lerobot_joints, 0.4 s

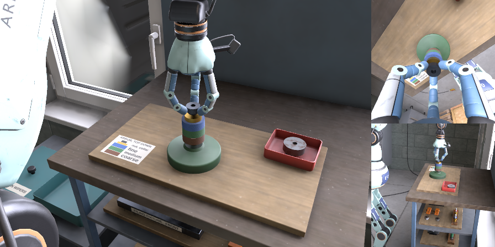R joints -5 18 106 -1 48 167, 455 37 149, 0 0 -100, -95 -31 0, 25, tips 0 -20 146, 19 11 146, -17 11 146. Torso joints 285. Base. Camera -65 -233 494, 73 40 -55, 47 -88 -3
{"j1.pos": -4.8, "j2.pos": 18.3, "j3.pos": 106.3, "j4.pos": -1.1, "j5.pos": 48.0, "j6.pos": 167.2, "grip.pos": 18, "thumb_x.pos": 0.0, "thumb_y.pos": -19.7, "thumb_z.pos": 146.2, "index_x.pos": 18.7, "index_y.pos": 10.5, "index_z.pos": 146.1, "middle_x.pos": -17.1, "middle_y.pos": 11.0, "middle_z.pos": 146.0, "t1.pos": 285.2, "forward.pos": 0.0, "left.pos": 0.0, "turn_left.pos": 0.0}

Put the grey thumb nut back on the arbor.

{"j1.pos": -4.8, "j2.pos": 18.3, "j3.pos": 106.3, "j4.pos": -1.1, "j5.pos": 48.0, "j6.pos": 168.5, "grip.pos": 25, "thumb_x.pos": 0.0, "thumb_y.pos": -25.4, "thumb_z.pos": 146.4, "index_x.pos": 22.5, "index_y.pos": 12.9, "index_z.pos": 146.5, "middle_x.pos": -21.5, "middle_y.pos": 13.7, "middle_z.pos": 146.4, "t1.pos": 285.1, "forward.pos": 0.0, "left.pos": 0.1, "turn_left.pos": 0.0}
